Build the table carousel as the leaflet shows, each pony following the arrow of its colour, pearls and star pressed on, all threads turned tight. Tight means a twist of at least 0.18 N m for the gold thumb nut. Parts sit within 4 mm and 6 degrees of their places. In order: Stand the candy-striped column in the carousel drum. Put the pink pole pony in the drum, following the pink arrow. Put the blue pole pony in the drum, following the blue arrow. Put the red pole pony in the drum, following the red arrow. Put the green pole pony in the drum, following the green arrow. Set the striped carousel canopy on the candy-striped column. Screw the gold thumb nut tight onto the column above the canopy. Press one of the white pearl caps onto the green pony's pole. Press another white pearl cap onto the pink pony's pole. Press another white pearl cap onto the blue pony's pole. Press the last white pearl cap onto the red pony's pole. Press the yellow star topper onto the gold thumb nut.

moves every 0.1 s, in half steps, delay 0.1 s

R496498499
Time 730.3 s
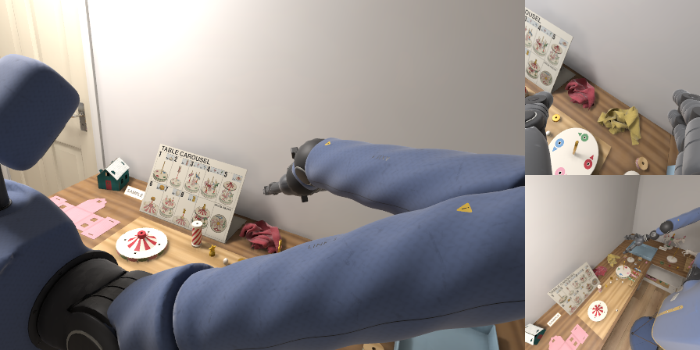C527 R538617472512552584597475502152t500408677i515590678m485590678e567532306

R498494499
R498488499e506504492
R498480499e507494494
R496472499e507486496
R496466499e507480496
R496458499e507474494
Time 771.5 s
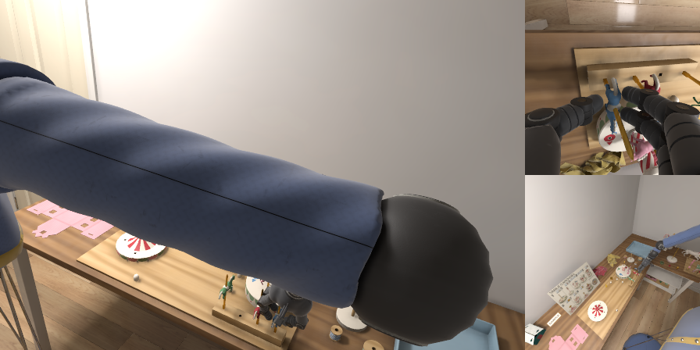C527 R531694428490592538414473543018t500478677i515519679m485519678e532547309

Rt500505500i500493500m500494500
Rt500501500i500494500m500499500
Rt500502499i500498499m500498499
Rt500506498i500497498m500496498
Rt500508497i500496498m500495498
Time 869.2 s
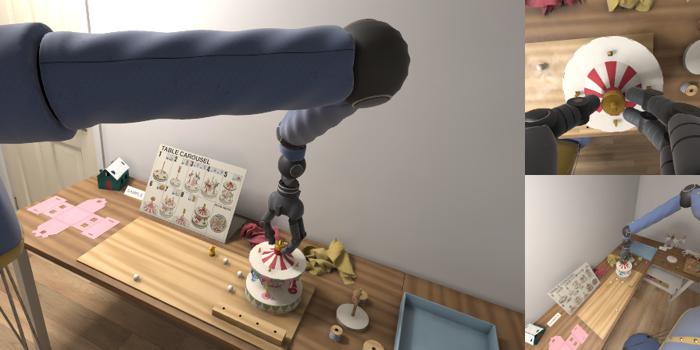C527 R530667472500600500584500445030t500473676i515526678m485525678e536518383

Rt500504501i500495500m500495500
Rt500504501i500495500m500499500
Rt500504500i500499500
Rt500504498i500496498m500495498
Rt500509496i500493497m500491497
Rt500508497
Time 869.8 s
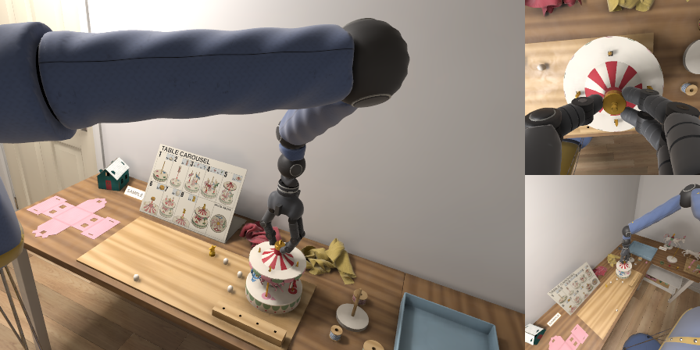C527 R530667472500600500583500445022t500477677i515522678m485522678e536518383

R496496501500504500500t500509497i500492498e502514499
R496496501500524500500e509540481
R498496501500548500500t500509497m500492498
R501496502499574498500t500510496i500491497m500491497
R499496502499592498500t500513495i500490497m500490497
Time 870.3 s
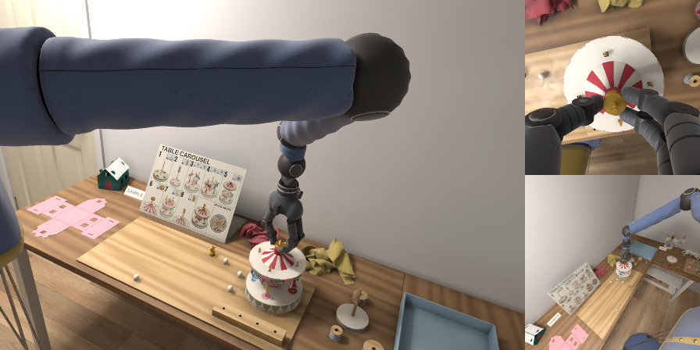C527 R530667472500600500573500431020t500478676i515520678m485520678e537523380

R501496502499600498500i500489496
R501496502499604498500t500513495
R502496501502602499500m500489496
R502496499502602499500
R502496499499602498500e502526493
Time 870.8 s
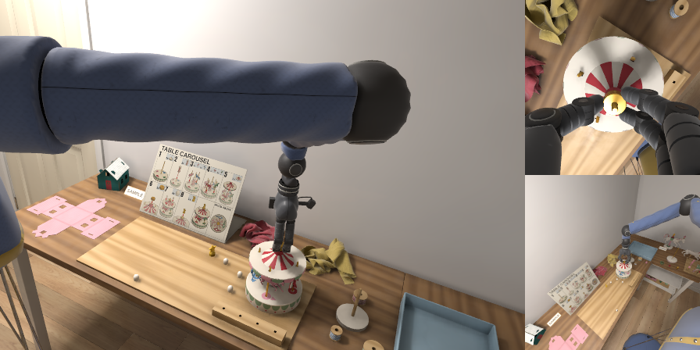C527 R531667473500600500483500401019t500478676i515520678m485520678e538533375

R502498499499604498500
R502496499499602498500
R503496497499598498500
R503496495499592498500
R501496496499588498500e499498498
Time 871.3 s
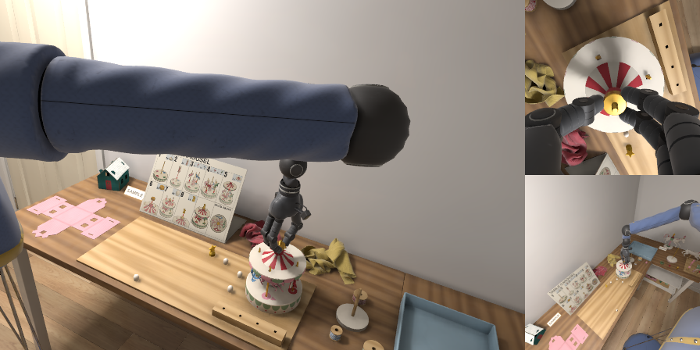C527 R531667473500600500415500447019t500479676i515520678m485520678e539539373

R501498496499592498500
R499496496499596498500
R498496494499598498500e500522487
R498498494501596498500
R498496494499598498500
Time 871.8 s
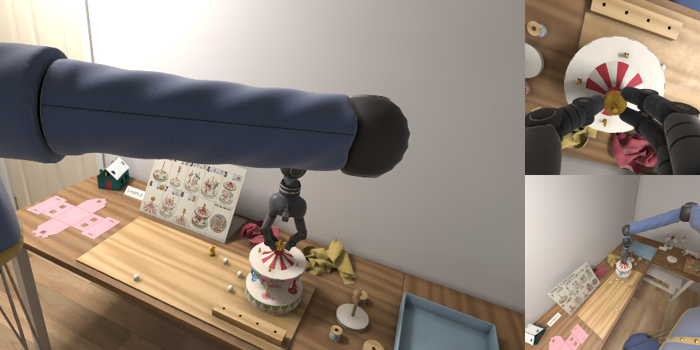C527 R531667472500600500407500537019t500479676i515520678m485520678e539542371

R496496495500598500500e500524492
R496498495499598498500
R494496495499598498500e500518492
R494496495499598498500
R494498495500598500500
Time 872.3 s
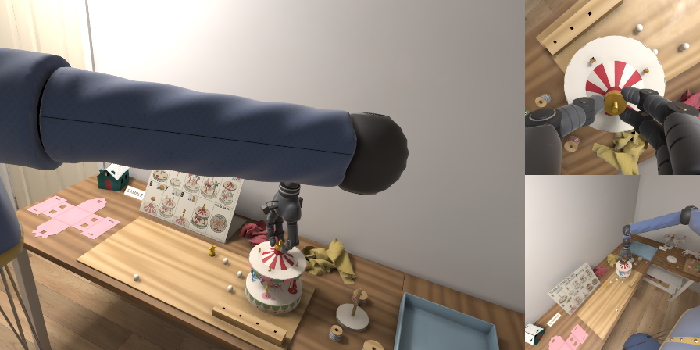C527 R531667471500600500463500593019t500479676i515520678m485520678e539547369

R493498496500598500500e498520501
R493496498498598499500
R493496498498598499500
R494498500500598500500e498520501
R494496500500586500500e501494502
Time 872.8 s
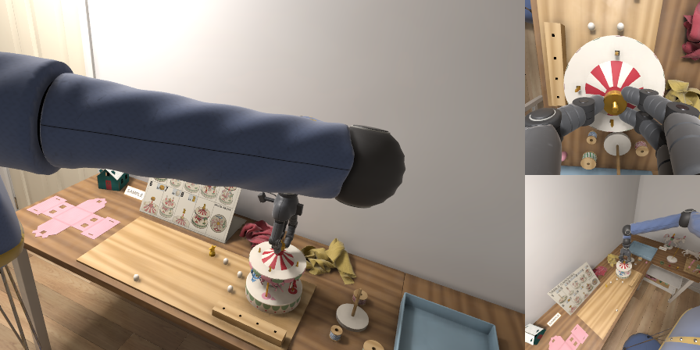C527 R530667471500600500558500582019t500479676i515521678m485520678e538552367

R494496500500570500500t500511495i500490496m500491497e502474512
R496496499499548498500t500505498i500495499m500496499
R496496499499526498500t500499500i500501500m500501500e500494506
Rt500499500i500502500m500502500
Rt500497500i500503500m500503500
